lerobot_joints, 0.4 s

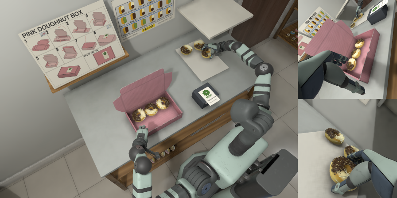R joints 122 60 42 60 28 -23 -60, 624 -503 828, 19 21 -96, 98 -15 16, 77, tips 11 -4 104, 18 88 104, 4 83 105, -10 84 102. L joints 154 81 70 125 69 -28 -73, 391 256 963, 13 -13 -98, -70 69 -18, 79, tips 13 7 104, 18 -84 106, 3 -85 106, -11 -86 102. Torso joints 540. Base. Camera 57 428 1987, 42 -28 -86, -65 -76 -7
{"right_j1.pos": 121.7, "right_j2.pos": 59.6, "right_j3.pos": 42.1, "right_j4.pos": 59.7, "right_j5.pos": 28.2, "right_j6.pos": -23.1, "right_j7.pos": -60.3, "right_grip.pos": 95, "right_thumb_x.pos": 10.5, "right_thumb_y.pos": -4.4, "right_thumb_z.pos": 103.9, "right_index_x.pos": 18.1, "right_index_y.pos": 87.6, "right_index_z.pos": 104.4, "right_middle_x.pos": 3.7, "right_middle_y.pos": 82.5, "right_middle_z.pos": 105.0, "right_ring_x.pos": -10.4, "right_ring_y.pos": 83.9, "right_ring_z.pos": 102.1, "left_j1.pos": 154.4, "left_j2.pos": 80.9, "left_j3.pos": 69.7, "left_j4.pos": 125.0, "left_j5.pos": 68.7, "left_j6.pos": -28.4, "left_j7.pos": -73.5, "left_grip.pos": 97, "left_thumb_x.pos": 12.6, "left_thumb_y.pos": 6.6, "left_thumb_z.pos": 104.4, "left_index_x.pos": 17.5, "left_index_y.pos": -84.3, "left_index_z.pos": 105.8, "left_middle_x.pos": 3.4, "left_middle_y.pos": -84.9, "left_middle_z.pos": 105.8, "left_ring_x.pos": -10.9, "left_ring_y.pos": -86.0, "left_ring_z.pos": 102.0, "t1.pos": 540.1, "forward.pos": 0.0, "left.pos": 0.0, "turn_left.pos": 0.0}

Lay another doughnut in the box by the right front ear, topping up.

{"right_j1.pos": 121.6, "right_j2.pos": 59.5, "right_j3.pos": 42.0, "right_j4.pos": 59.5, "right_j5.pos": 28.3, "right_j6.pos": -23.2, "right_j7.pos": -60.2, "right_grip.pos": 86, "right_thumb_x.pos": 12.1, "right_thumb_y.pos": -1.1, "right_thumb_z.pos": 103.7, "right_index_x.pos": 18.1, "right_index_y.pos": 81.5, "right_index_z.pos": 104.9, "right_middle_x.pos": 3.7, "right_middle_y.pos": 80.5, "right_middle_z.pos": 105.0, "right_ring_x.pos": -10.5, "right_ring_y.pos": 80.8, "right_ring_z.pos": 102.5, "left_j1.pos": 154.4, "left_j2.pos": 80.9, "left_j3.pos": 69.7, "left_j4.pos": 125.0, "left_j5.pos": 68.7, "left_j6.pos": -28.3, "left_j7.pos": -73.5, "left_grip.pos": 97, "left_thumb_x.pos": 12.7, "left_thumb_y.pos": 6.4, "left_thumb_z.pos": 104.6, "left_index_x.pos": 17.6, "left_index_y.pos": -86.4, "left_index_z.pos": 105.3, "left_middle_x.pos": 3.3, "left_middle_y.pos": -84.4, "left_middle_z.pos": 105.7, "left_ring_x.pos": -10.8, "left_ring_y.pos": -86.2, "left_ring_z.pos": 102.0, "t1.pos": 540.0, "forward.pos": -0.1, "left.pos": 0.0, "turn_left.pos": 0.0}
